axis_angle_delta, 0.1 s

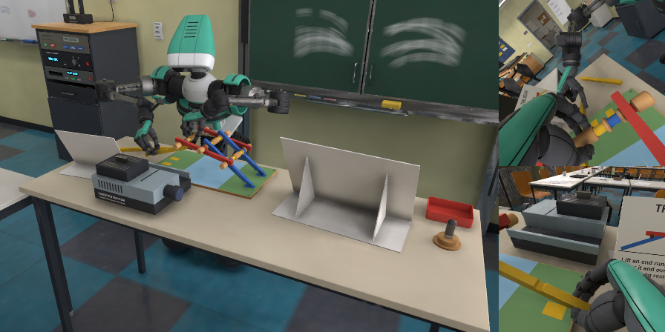R 556 56 50, 2 56 -83, 100 -2 0, 9, tips 15 34 124, 23 58 125, 7 58 124, -10 43 55, -22 42 51. L 525 219 133, 0 -19 -98, 2 98 -19, 16, tips 15 -30 124, 24 -61 125, 6 -61 125, -10 -42 56, -22 -42 51. Base. Camera 1819 1057 715, -83 -37 -42, -42 91 2

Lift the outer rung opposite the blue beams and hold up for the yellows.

right position: 0.0 3.2 -0.1; rotation: 1.00 -0.02 0.00 5.7; gripper: 0.0; thumb: 0.1 1.8 -0.6; index: -0.1 -1.0 -0.4; middle: -0.1 -0.7 -0.4; ring: 0.0 0.0 0.0; little: 0.0 0.0 0.0
left position: 0.0 0.0 0.1; gripper: 0.1; thumb: 0.2 -2.0 -0.6; index: -0.2 1.0 -0.3; middle: 0.0 0.8 -0.4; ring: 0.0 0.0 0.0; little: 0.1 0.0 0.0
base: 0.0 0.0 0.0
